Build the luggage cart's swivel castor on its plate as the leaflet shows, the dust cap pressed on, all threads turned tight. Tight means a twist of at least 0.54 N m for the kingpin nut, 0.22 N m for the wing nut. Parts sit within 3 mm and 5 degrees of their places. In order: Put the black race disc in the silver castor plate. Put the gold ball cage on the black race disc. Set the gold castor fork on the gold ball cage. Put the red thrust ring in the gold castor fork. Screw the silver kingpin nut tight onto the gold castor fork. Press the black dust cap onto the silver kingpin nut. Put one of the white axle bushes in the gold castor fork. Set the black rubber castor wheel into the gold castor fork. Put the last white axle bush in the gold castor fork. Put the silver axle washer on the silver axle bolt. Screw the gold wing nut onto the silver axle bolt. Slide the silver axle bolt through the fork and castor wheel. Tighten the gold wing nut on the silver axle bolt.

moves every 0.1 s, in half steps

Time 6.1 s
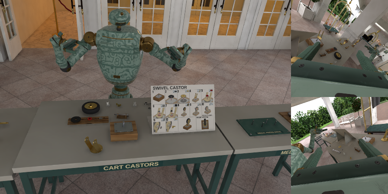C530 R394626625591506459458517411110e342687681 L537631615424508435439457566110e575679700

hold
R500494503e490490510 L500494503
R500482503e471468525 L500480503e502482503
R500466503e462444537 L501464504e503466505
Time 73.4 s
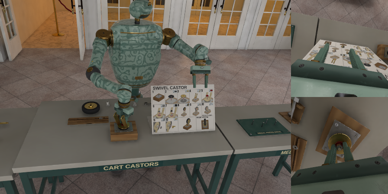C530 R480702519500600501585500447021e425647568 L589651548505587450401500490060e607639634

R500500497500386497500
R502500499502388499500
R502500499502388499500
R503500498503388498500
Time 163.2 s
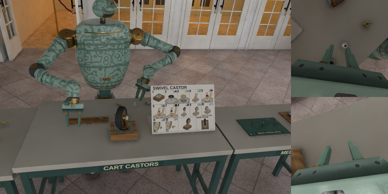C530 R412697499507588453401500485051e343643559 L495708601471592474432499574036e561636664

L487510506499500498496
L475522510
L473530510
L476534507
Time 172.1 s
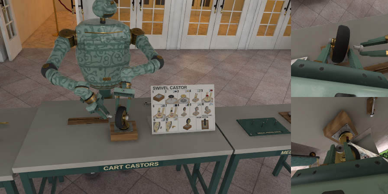C530 R457685513558581507521476595024e365639552 L474677513492586449403506524052e525633597

hold
L500500500500500500460
hold
hold
hold
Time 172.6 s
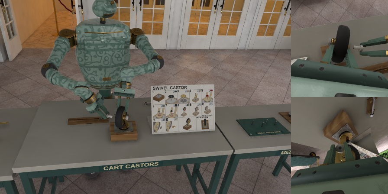C530 R457685513558581507521476595024e365639552 L474677513492586449403505524034e525633597

L500498500501498504500
L500496500501496509500
L500494500503496510500
L500494500500496507500
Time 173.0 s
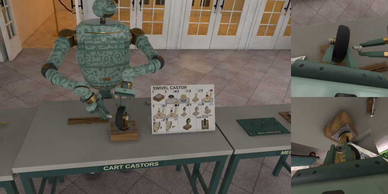C530 R457685513558581507521476595024e365639552 L475677513489586450402500521034e526633597

hold
L500494500498500501500
hold
hold
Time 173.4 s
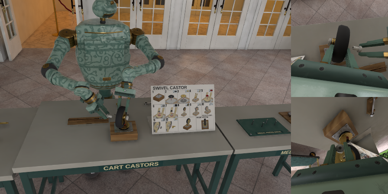C530 R457685513558581507521476595024e365639552 L475677513488586450402499521034e526634597

R512490499500500497500 L501494502499500506500
R525482497499500496500 L501492502500500510500
R529484496
R525490497499500498500
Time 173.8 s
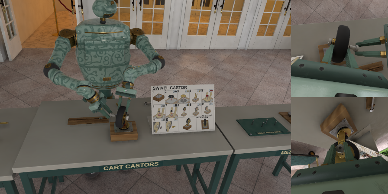C530 R462682513560580507521476595024e369638551 L475676513485586451402495521034e527634598

R520494498 L497494502
R520496498 L494494502
R519498496 L492494503
R520498498 L491494504
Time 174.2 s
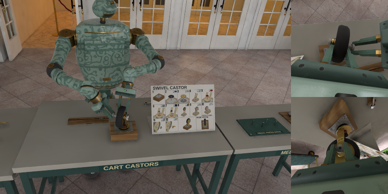C530 R465682512559580507521476595024e373637551 L475676512487586450402496520034e526634598

hold
R510498500
hold
hold
R502498503 L495494503
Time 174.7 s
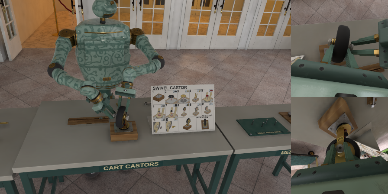C530 R466682511559580507521476595024e375637551 L475676512487586450402497520034e526634597

R500498503499500496516 L497494502
R500498503 L498494501
R498498504500500500500
L500494503
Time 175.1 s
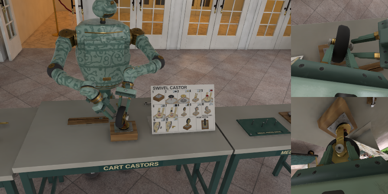C530 R466682512560580507520476595040e374638551 L475676512485586451402495521034e526634598

R497498502
R482498505
R465500510
R449500514
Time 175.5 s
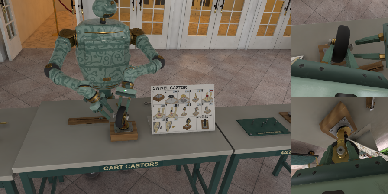C530 R461682513560580507521476595040e370638551 L475676512485586451402495521034e527634598

R440498515 L498494501498500501540
R446498516 L498494501498500501540
R458500513 L500494503498500501540
R477500506 L501502504500500500537
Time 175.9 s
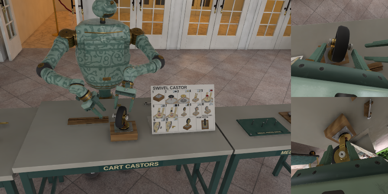C530 R450682515560580507521476595040e358639553 L475675513485585450402495521090e527634598

hold
hold
hold
R500498503
hold
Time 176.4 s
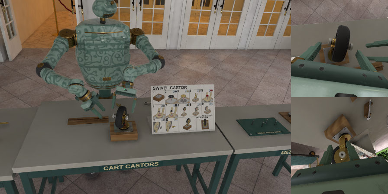C530 R450682515560580507521476595040e357639553 L475676513485586450402495521104e527634598

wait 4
L501498502
hold
hold
hold
L491516494499500496500
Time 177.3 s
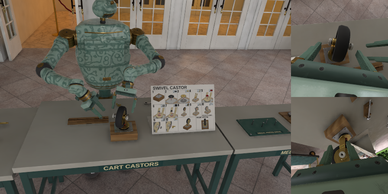C530 R450682515560580507521476595040e357639553 L475676512485586450402495521104e527634598

L485534486497500490500
L487540482
L492534481498500497460
L499522488499500498460
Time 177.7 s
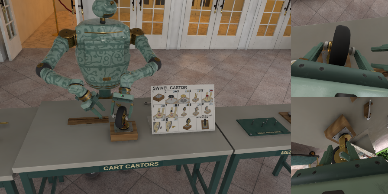C530 R450682515560580507521476595040e357639553 L473684509489586449402500521092e521637596

L503506498500500500460
L501502502500500503460
L501502502500500500460
L501502502500500500460
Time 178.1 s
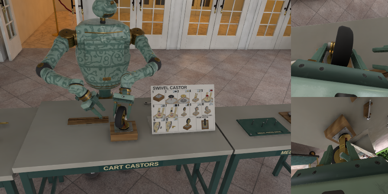C530 R450682515560580507521476595040e357639553 L473684508489585449402500521069e521637596

hold
hold
L500502500
hold
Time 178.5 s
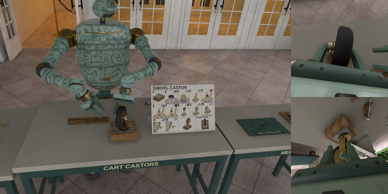C530 R450682515560580507521476595040e357639553 L473684508489586449402500521069e521637596

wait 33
L500500500
hold
hold
hold
hold
hold
hold
hold
L500500500500500500519
hold
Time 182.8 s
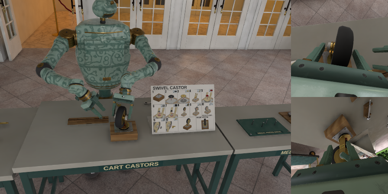C530 R450682515560580507521476595040e357639553 L473684508489586449402500521083e521637596

hold
hold
L501492504
L503472518
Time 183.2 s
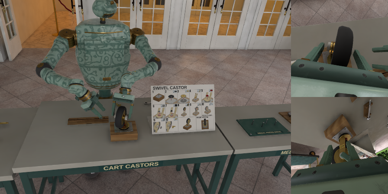C530 R450682515560580507520476595040e357639553 L474683509489586449402500521088e521637596

L508450531
L509436540
L507430541
L503436542500498500500
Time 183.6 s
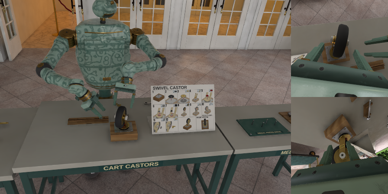C530 R450682515560580507520476595040e357639553 L475670517489585449402500521088e529632598

L493454539498492501500
L474496533495482503500
L452540526493472505500
L435574519490466507500
